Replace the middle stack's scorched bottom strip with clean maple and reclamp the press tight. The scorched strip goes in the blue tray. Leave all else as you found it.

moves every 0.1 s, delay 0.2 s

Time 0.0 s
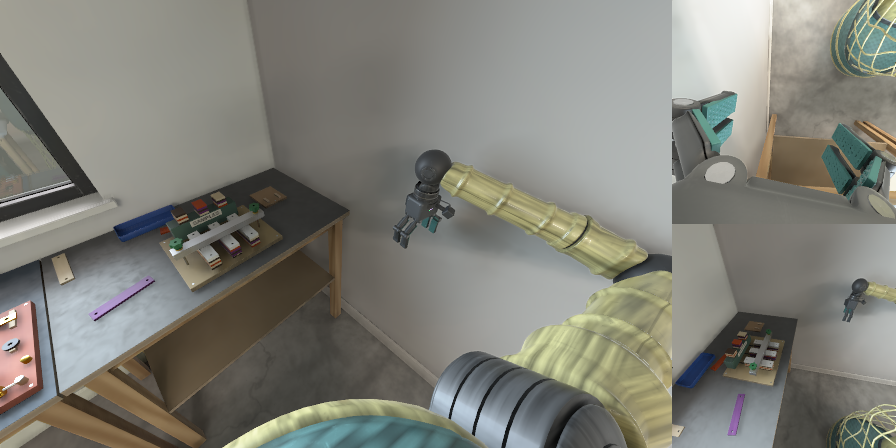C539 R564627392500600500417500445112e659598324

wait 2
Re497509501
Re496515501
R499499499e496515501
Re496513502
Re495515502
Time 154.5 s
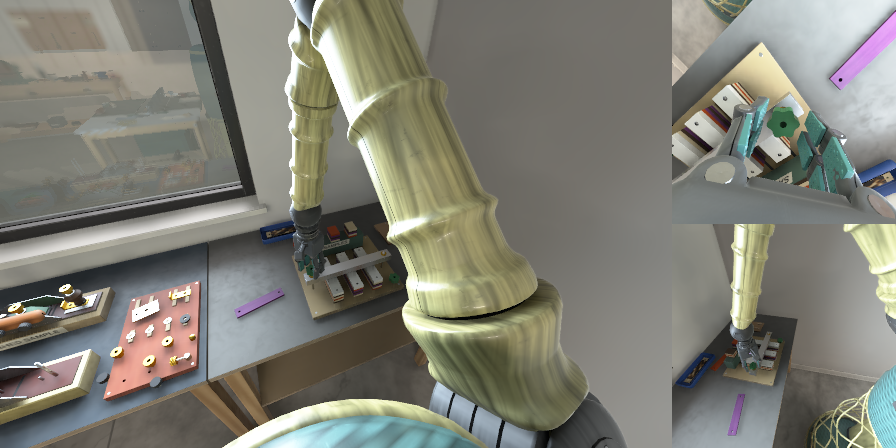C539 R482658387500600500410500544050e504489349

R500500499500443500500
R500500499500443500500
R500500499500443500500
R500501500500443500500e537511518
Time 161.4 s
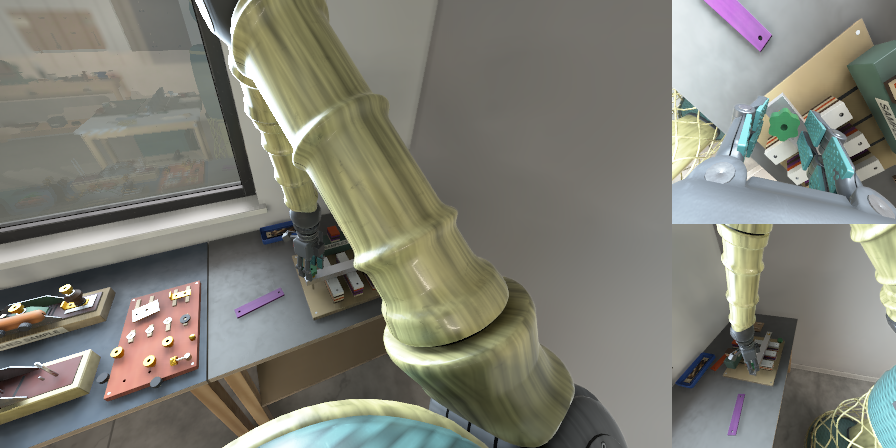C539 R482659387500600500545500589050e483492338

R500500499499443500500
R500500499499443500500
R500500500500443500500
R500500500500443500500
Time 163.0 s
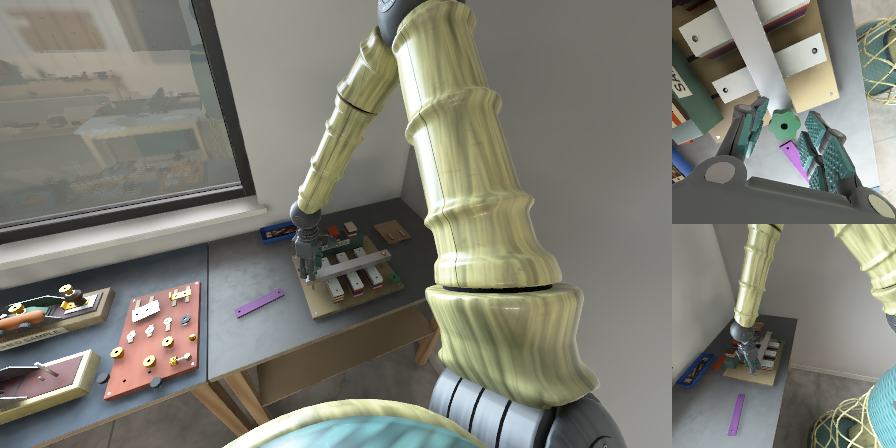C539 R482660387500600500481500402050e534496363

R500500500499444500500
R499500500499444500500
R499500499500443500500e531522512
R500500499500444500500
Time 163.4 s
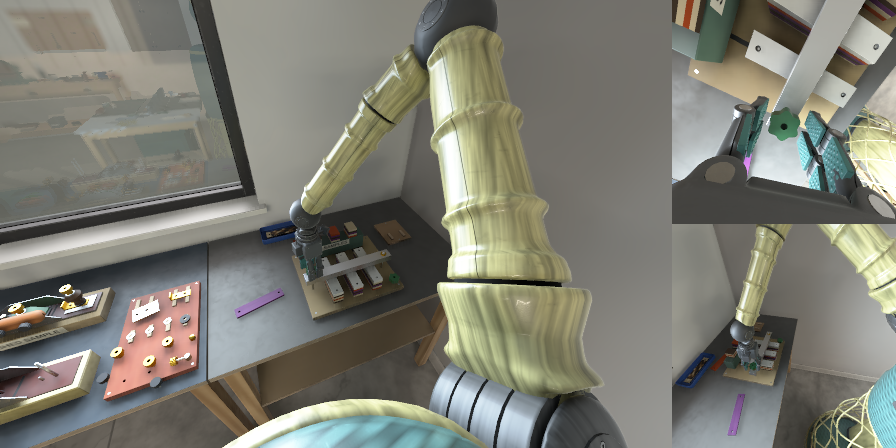C539 R482659387500600500561500421050e550504370

R500500500500447501500
R500500500500458501500
R500500499500472500475e511511504
R499499499500486500500
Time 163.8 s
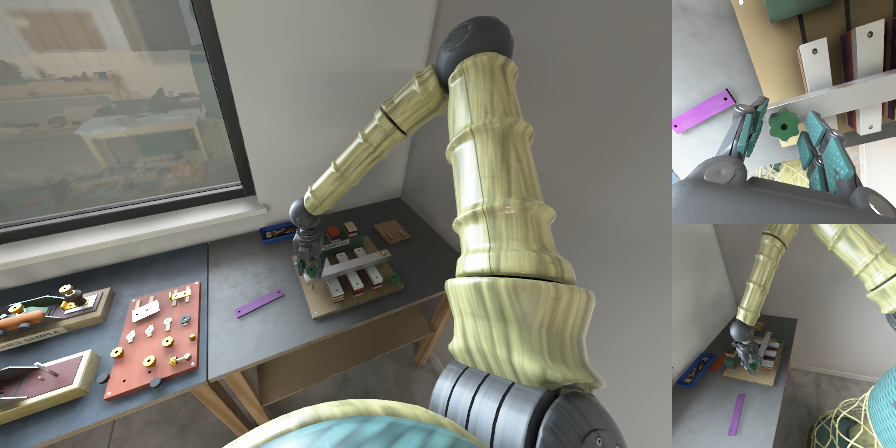C539 R482660387500600500600500491050e561513374

hold
hold
hold
hold
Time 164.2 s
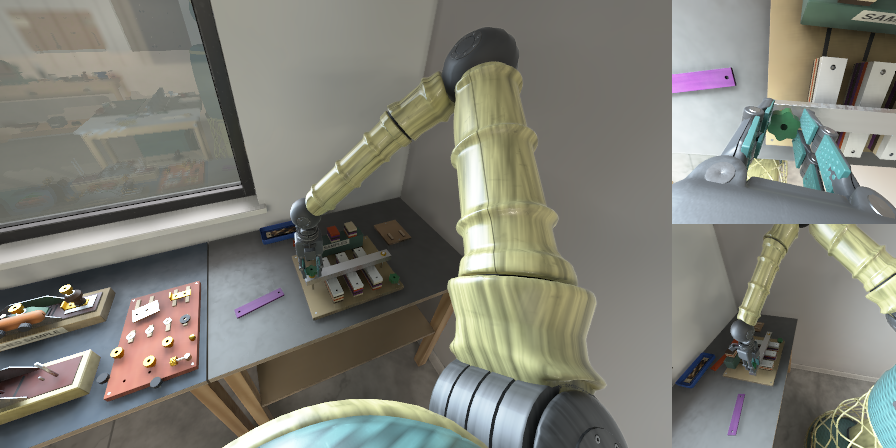C539 R482660387500600500598500517036e565515375

R499500500500520500500
R499500500500540500500
R499500500500551500500e481484493
R499500500500554500500
R499500500500556500500e474481490
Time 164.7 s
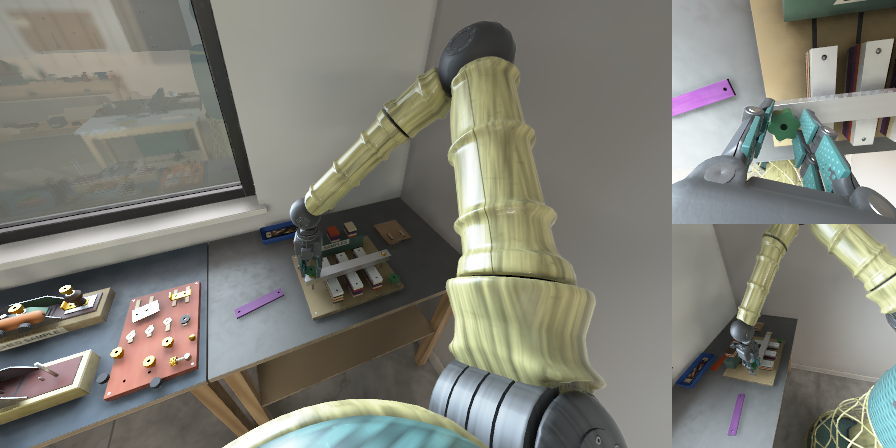C539 R482660387500600500599500489036e561512374

R499500500500557500500e470480489
R499499500501558499500e467479487
R499499500500558499500
R499499500500558500500
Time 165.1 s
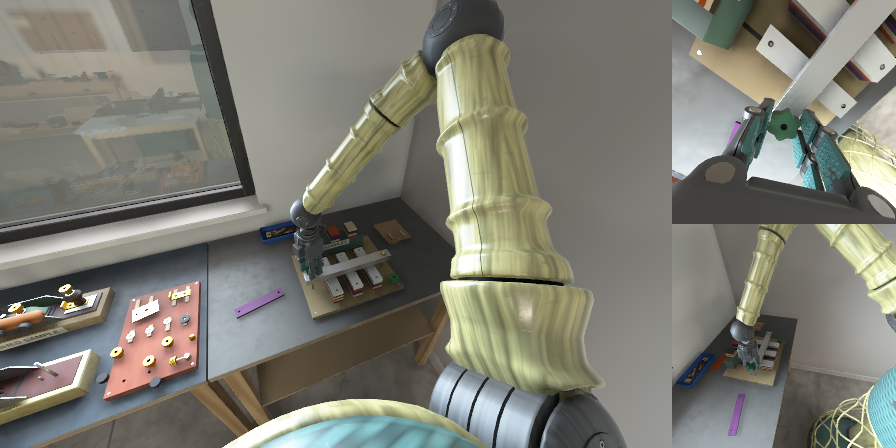C539 R482660387500600500560500420036e551504370

R499499500500557499500
R499499500500557499500
R499499500500558499500
R499499500500558499500e463489483
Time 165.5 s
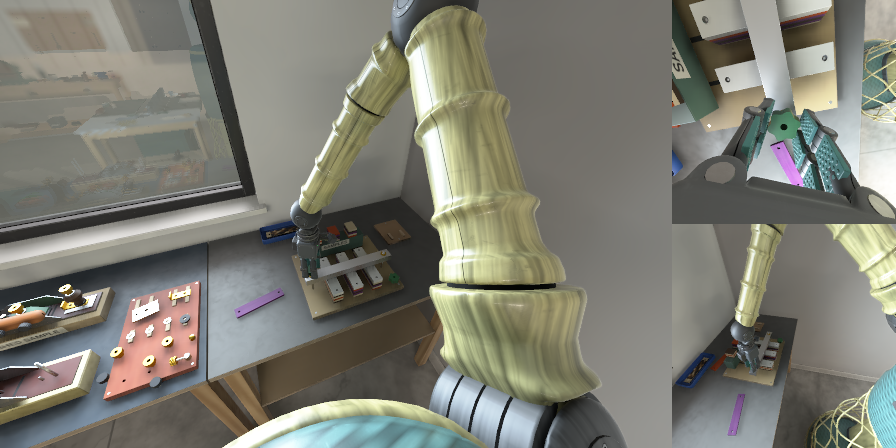C539 R482660387500600500478500402036e535496364

R499499500500558499500
R499499500500558499500
R499499500501557499500
R499499500501557499500e471496486
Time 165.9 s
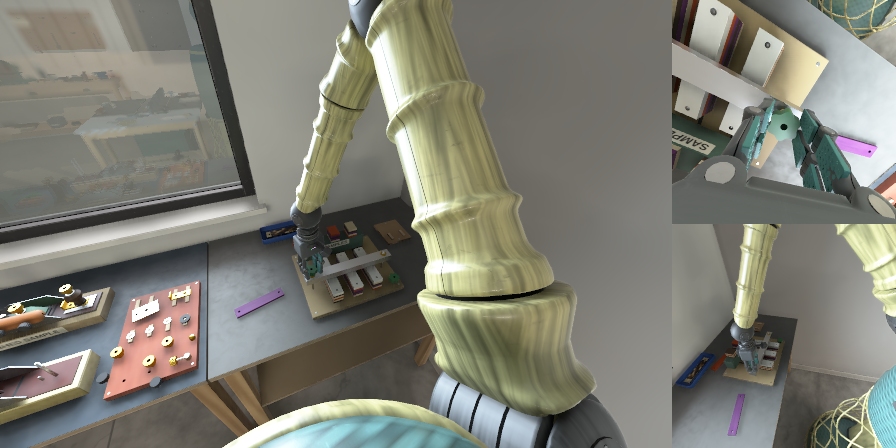C539 R482660387500600500412500453036e520492357

R499499500500557499500
R499499500500558500500
R499499500500558499500
R499499500500558499500
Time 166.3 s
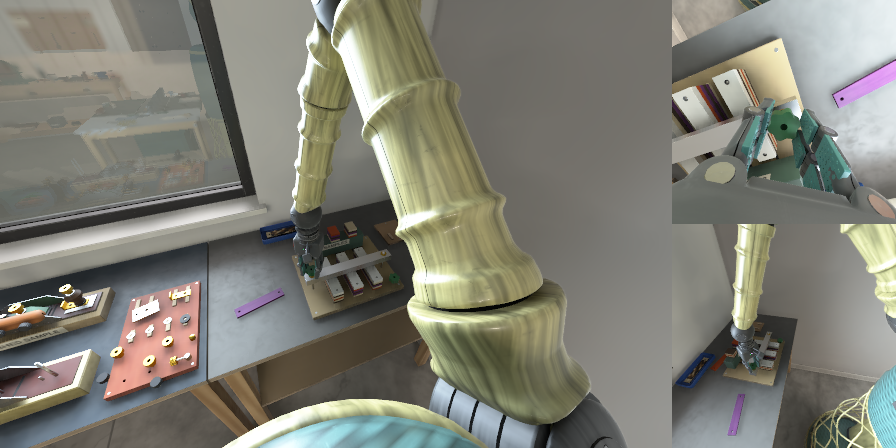C539 R482660387500600500407500536036e508490351

R499499500500557500500
R499499500500557500500
R499499500500557500500
R499499500500558500500
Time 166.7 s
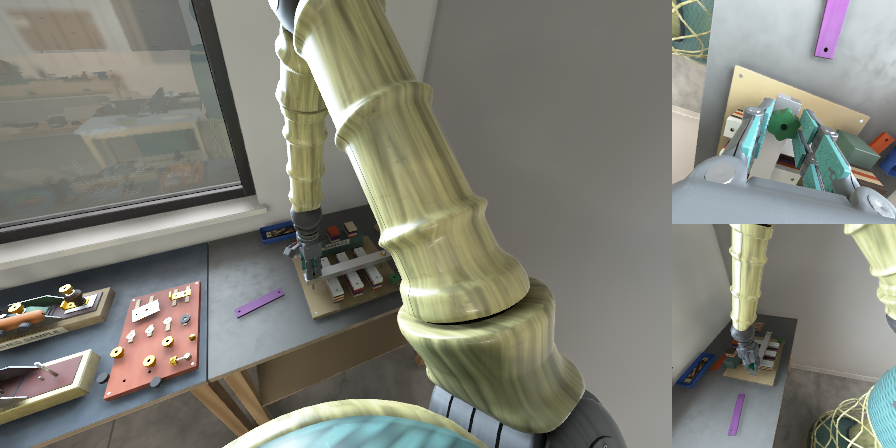C539 R482660387500600500466500594036e497490345

R499499500500558500500e470505483
R499498500500557500500
R499498500500557500500
R499498500500554500500
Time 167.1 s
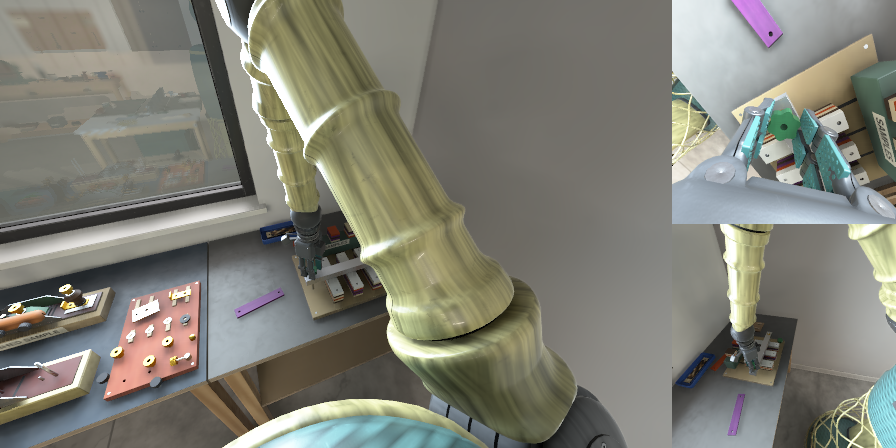C539 R482660387500600500549500587036e484492339

R499498500500550500500e470511481
R499498500500538500500
R499498500500525500514
R499498500500513500500
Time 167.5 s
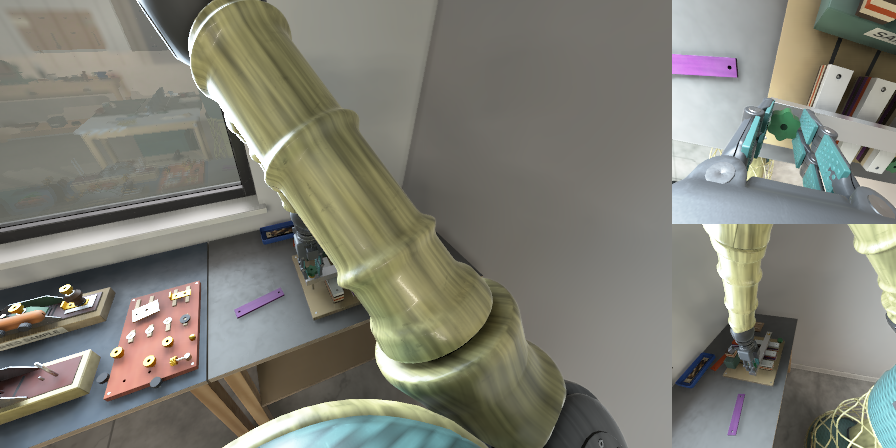C539 R482660387500600500597500525036e470497330

hold
hold
hold
hold
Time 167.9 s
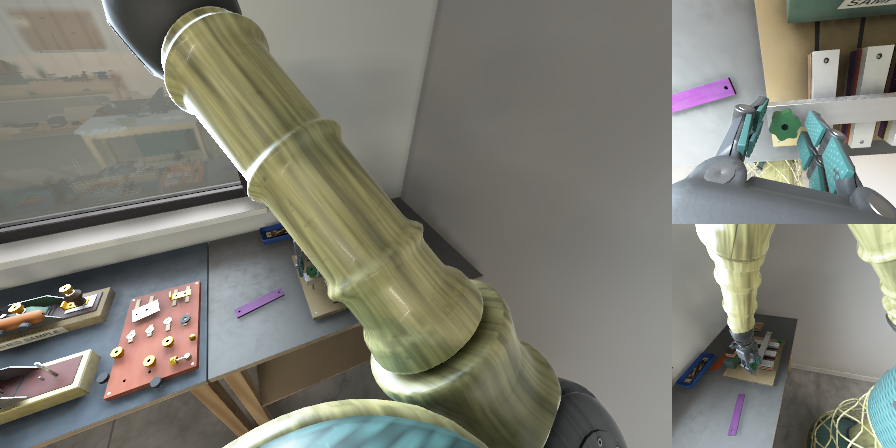C539 R482660387500600500600500501050e465499327

hold
R499500499500482500500
R500500499500463500500
R501500500500451500500
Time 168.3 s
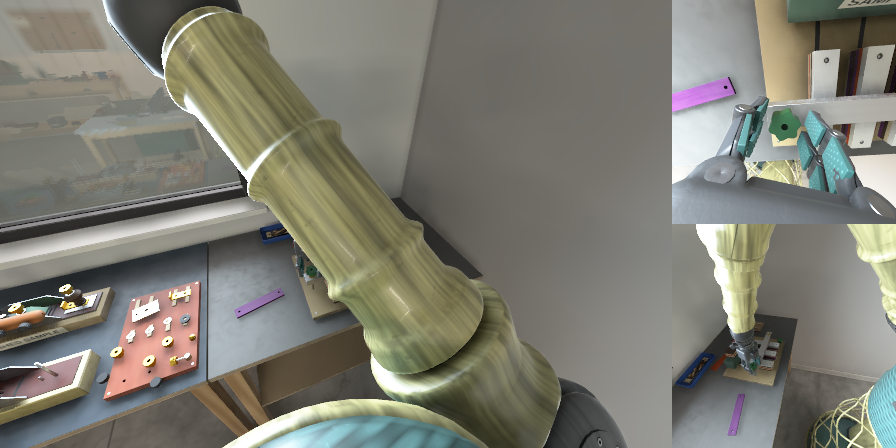C539 R482660387500600500600500502050e465499327

R501500500500446500500
R500500499500444500500
R499499499499443500500
R500499500499442500500
